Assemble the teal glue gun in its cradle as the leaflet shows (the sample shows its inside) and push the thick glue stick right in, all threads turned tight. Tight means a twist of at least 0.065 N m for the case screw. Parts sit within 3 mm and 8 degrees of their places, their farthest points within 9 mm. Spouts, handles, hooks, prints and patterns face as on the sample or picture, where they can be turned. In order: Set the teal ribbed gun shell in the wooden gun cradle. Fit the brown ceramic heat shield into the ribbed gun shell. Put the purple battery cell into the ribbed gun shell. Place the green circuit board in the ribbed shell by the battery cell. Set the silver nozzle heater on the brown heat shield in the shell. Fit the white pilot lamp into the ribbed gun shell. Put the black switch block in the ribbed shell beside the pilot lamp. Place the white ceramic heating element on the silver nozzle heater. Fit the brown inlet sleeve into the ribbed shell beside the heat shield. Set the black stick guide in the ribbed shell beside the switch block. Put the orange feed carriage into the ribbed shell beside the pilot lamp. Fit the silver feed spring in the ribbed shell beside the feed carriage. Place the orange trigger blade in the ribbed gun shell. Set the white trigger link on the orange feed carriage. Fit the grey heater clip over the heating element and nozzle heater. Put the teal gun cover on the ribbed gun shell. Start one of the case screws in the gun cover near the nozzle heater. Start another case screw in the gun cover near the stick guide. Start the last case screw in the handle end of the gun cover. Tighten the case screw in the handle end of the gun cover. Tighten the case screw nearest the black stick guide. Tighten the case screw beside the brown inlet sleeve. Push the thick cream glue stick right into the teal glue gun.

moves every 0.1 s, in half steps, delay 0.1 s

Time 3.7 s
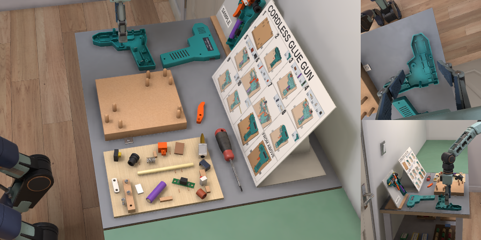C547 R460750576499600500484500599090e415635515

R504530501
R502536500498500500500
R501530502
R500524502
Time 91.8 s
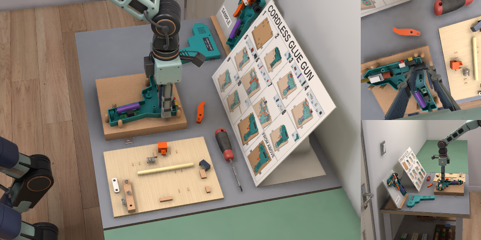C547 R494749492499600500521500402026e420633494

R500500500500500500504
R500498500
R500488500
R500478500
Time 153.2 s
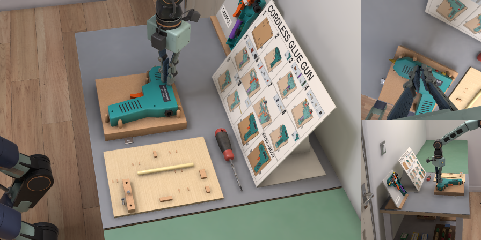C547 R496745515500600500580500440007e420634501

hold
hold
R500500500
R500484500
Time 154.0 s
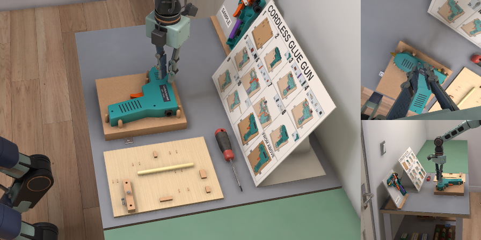C547 R495739509500600500591500459016e417630497

R476492404500410500500
R473490397500404500500
R473492397500404500500
R473494397500402500500
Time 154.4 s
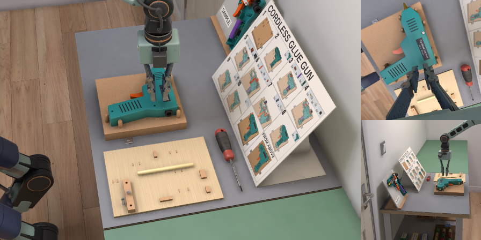C547 R489737487500600500596500527016e411626484

R473498397500400502500
R474500395498402501500
R473502397498404500500
R472504395500402500500e482500444
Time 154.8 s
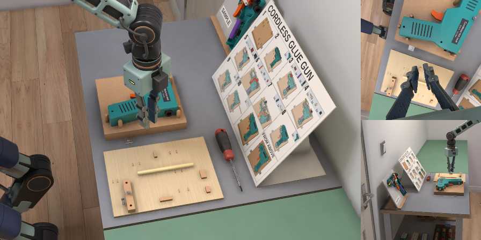C547 R483737464500600500553500585016e407624473

R472508395500400500500e485504441
R474510393500400500500
R475512399498404500500
R476524410498414500500
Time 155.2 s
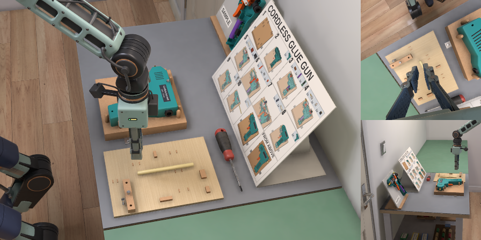C547 R477739441500600501482499598016e404625461

R481536425500428502500
R489540452498452501500
R495536476498474500500
R496522493
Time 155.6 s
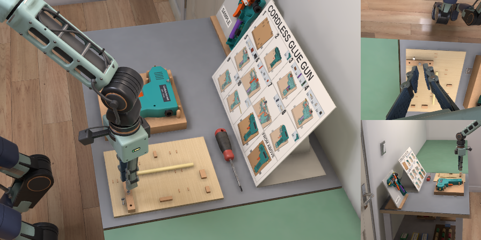C547 R474747430499600500446499584016e405628453

R499506498500498500500
hold
R501500502
hold
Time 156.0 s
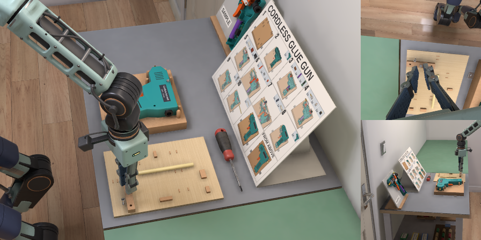C547 R474748430499600500445499584016e406628453

hold
R500514500
R500526500499498498500
R500528500
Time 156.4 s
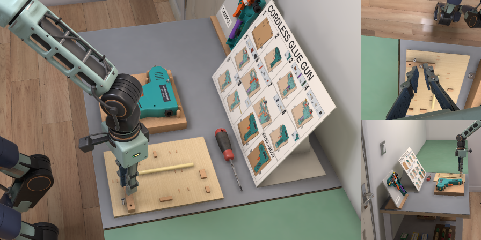C547 R474751430500600500445500583016e407629452

R500522500500500500500
R500512500
R500504500500500500491
hold
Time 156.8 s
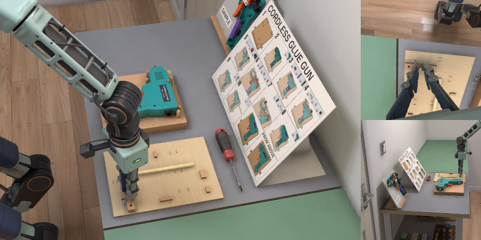C547 R474754430500600500445500583016e408630452

hold
hold
R500500500500500500497
hold
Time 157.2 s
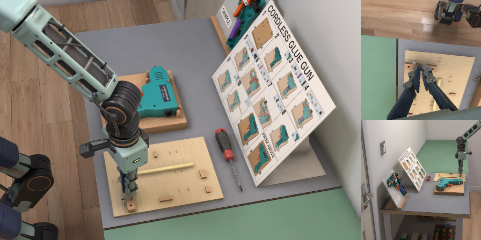C547 R474754430500600500445500583007e408630452

hold
hold
R500486500
R500470500
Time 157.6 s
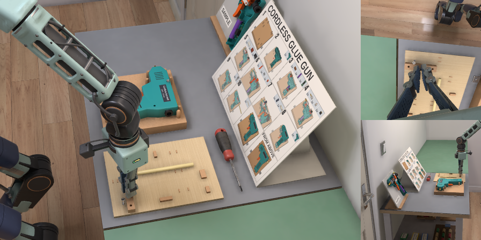C547 R474753430500600500445500583007e407630452

R500458500
R501454502500496500500
R504448517500480500500
R508444535500460500500
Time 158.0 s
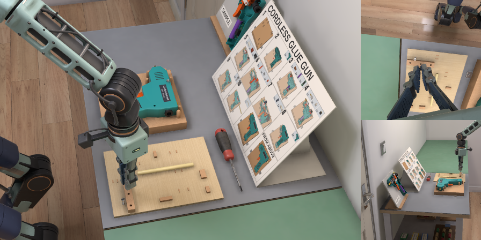C547 R474743431500600500439500580007e403626455

R511456558500436500500
R515472576500414502500
R519482585500404502500
R518488587500402500500e502500500
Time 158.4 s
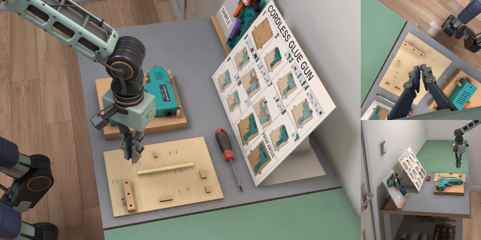C547 R478735447500600500405500532007e401624459

R519494585500402500500
R517498582502404500500
R518500587502402500500
R517502584500402500500
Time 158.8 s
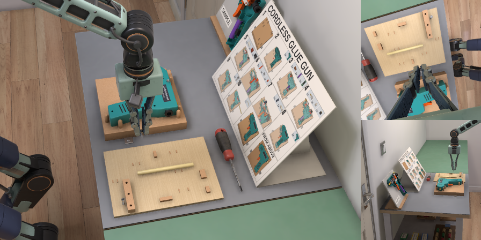C547 R482735465500600500409500459007e403625459

R517508582500402500500
R517510582502404500500
R516512580502408500500
R515512574500414498500
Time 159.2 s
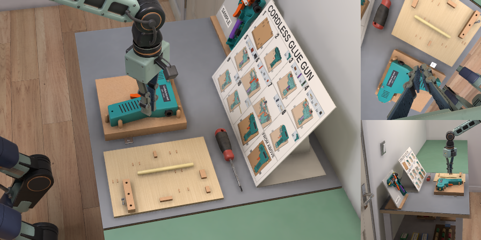C547 R485736483499600500459500409007e410629458

R513514559500434498500
R509516539500458498500
R504512519502478500500
R501504506
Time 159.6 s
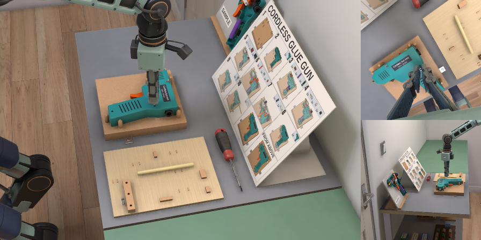C547 R487739493500600500494500400007e415633458

hold
hold
R500504498
R500508498
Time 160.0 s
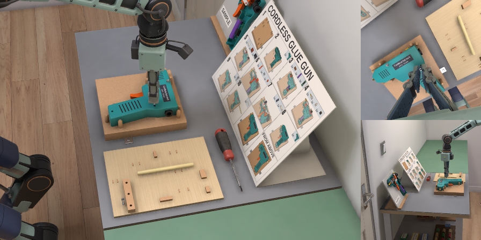C547 R487740493500600500494500400007e416633458

R500512498
R500510498
R500506498498500500500
hold
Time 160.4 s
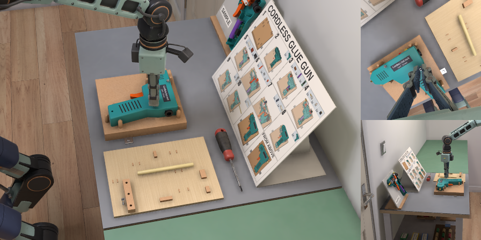C547 R488742492500600500494500400007e416633458

R500500500
hold
hold
R500502500500496500500
R500504500500490500500
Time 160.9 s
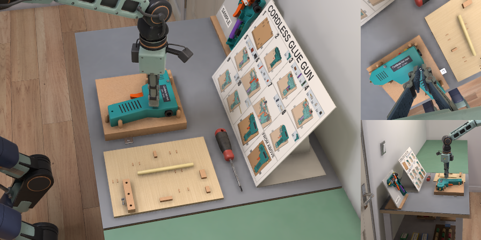C547 R488742492500600500495500400007e417633458

R500506500500482500500
R500508500500478500500
R500510500500476500500
R500510500500476500500
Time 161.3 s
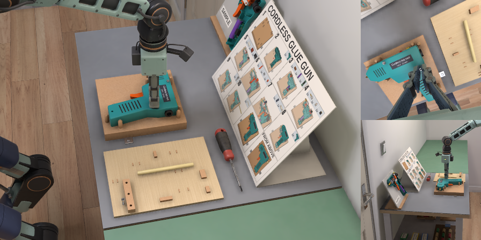C547 R488744492500600500511500401007e417635456

R500508500500482500500
hold
R500502500500522500500
R500502500500558500500
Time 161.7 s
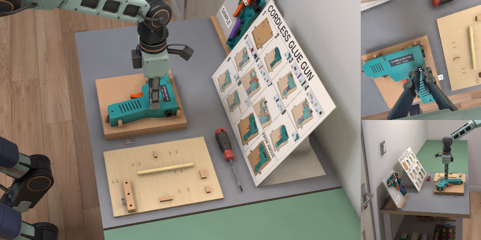C547 R488744492500600500512500401007e418635456

R500502500500588500500
R500502500500608498500
R500502500500618498500e494486532
R500502500500618500500
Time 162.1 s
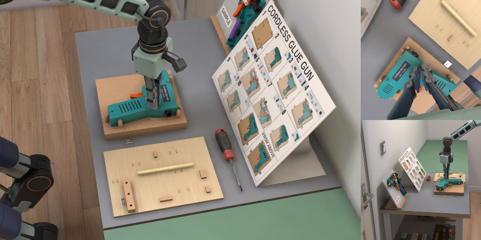C547 R488744492500600500441500419007e416632463

R500502500500618500500
R500502500500616500500
R500502500500616500500
R500502500500616500500
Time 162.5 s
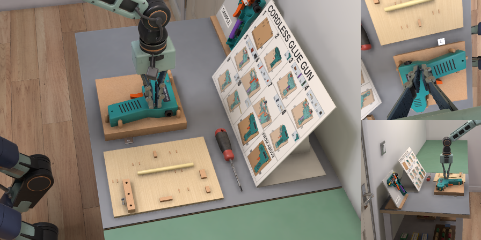C547 R488745493500600500400500495007e415629470

R500502498500616500500
R500502498500618500500
R500502498500618500500
R500502500500616498500
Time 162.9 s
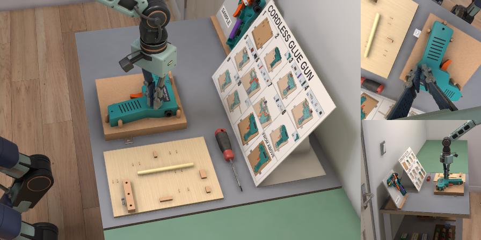C547 R488745492500600500433500574007e415628477

R500502500500618498500
R500502500500618500500
R500502500502616500500
R500502500500616500500
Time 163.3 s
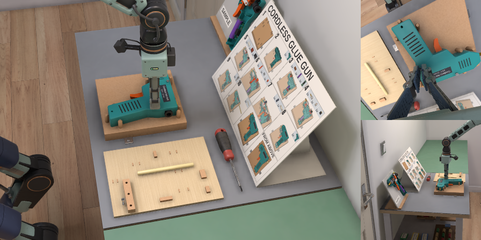C547 R488745492500600500515500599007e414627483

R500502500500616500500
R500502500500616500500
R500502500500616498500e498500518
R500502500500616498500
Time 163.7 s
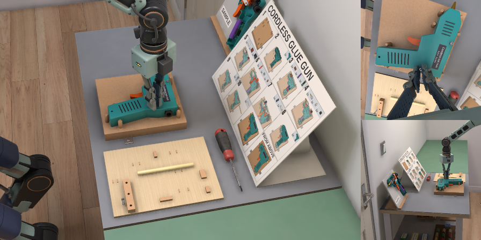C547 R488745492500600499586500551007e414627489

R500502500500616500500
R500502500500618500500
R500502500500618498500
R500502500500612498500
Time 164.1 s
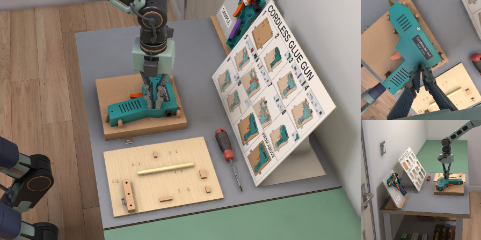C547 R488745492500600499594500466007e413627494

R500502500500598500500
R500502500500574500500
R500502500500542500500
R500502500500514500500
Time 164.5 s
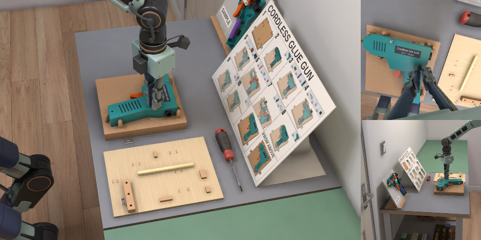C547 R487745492500600499561500421007e413628498

hold
hold
R500502500500498500509
hold
hold
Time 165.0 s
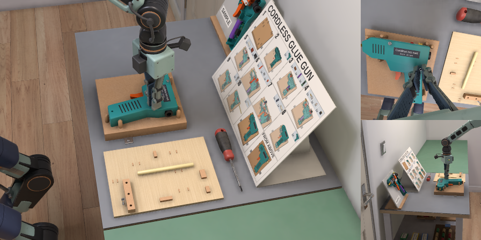C547 R487745492500600499560500420008e413628498

hold
R500492500
R500474500
R497466485500484500500
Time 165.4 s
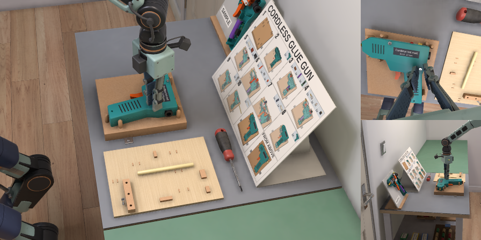C547 R487743492500600499560500420016e412627498

R489476458500458500500
R484490430500434500500
R479490415500418500500
R477490406500408500500
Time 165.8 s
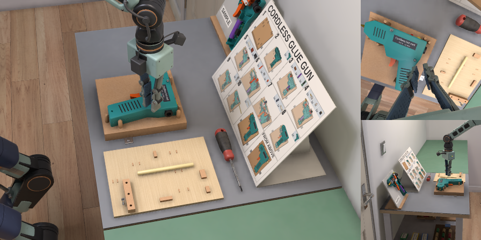C547 R485739481500600499585499447016e408624490

R478490404500406500500
R478494404500406502500
R477498406500404502500
R477502406498406500500
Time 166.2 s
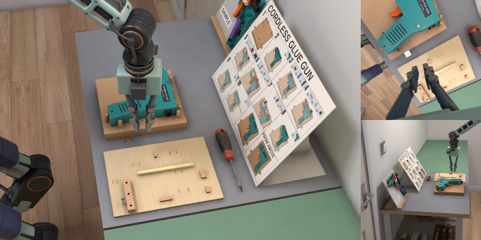C547 R480737460500600500599500515016e406623479

R478506404498406500500
R477508406500406502500
R478510404500406502500
R480520413498414500500
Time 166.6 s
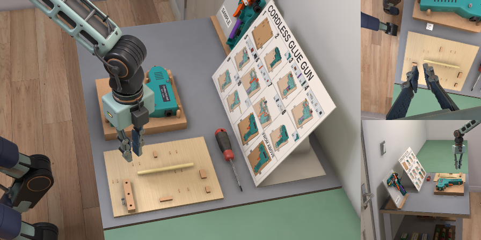C547 R475738440500600500565500576016e406624469

R481532425498424500500
R486540447500446500500
R493538468500470500500
R499528487498486500500
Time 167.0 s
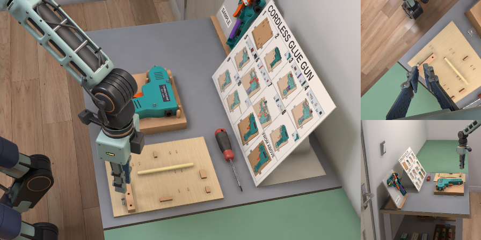C547 R471745425500600501522499598016e408627461

R500512498
hold
hold
hold
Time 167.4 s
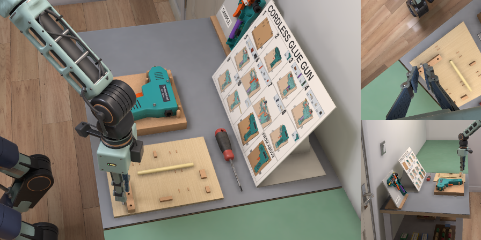C547 R471748424500600500518500598016e408627461

R500514500500498500500
R500526500500496500500
R500528500
R500522500
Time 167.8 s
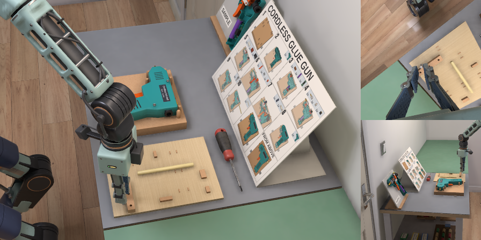C547 R471752424500600500516500599016e410629460

R500512500
R500504500500500500490
R500500500
hold
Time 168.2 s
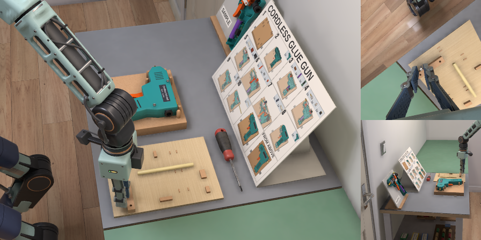C547 R471754424500600500516500599011e411629459

hold
hold
R500500500500500500497
hold
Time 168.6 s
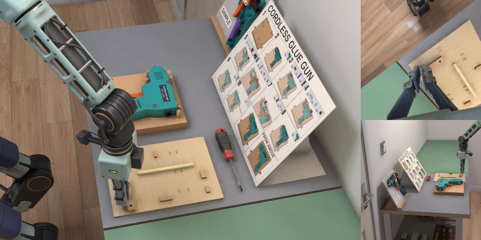C547 R471754424500600500516500599008e411629459

hold
R500490500
R500480500
R500470500
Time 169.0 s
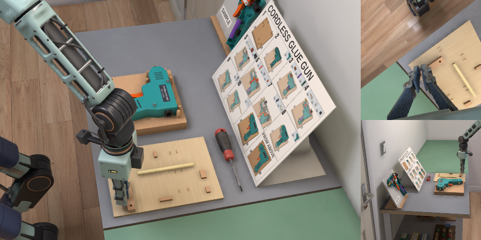C547 R471752424500600500516500599007e410629460

R500464502500496500500
R496450516500478500500
R494440532500456500500
R490446551500430502500
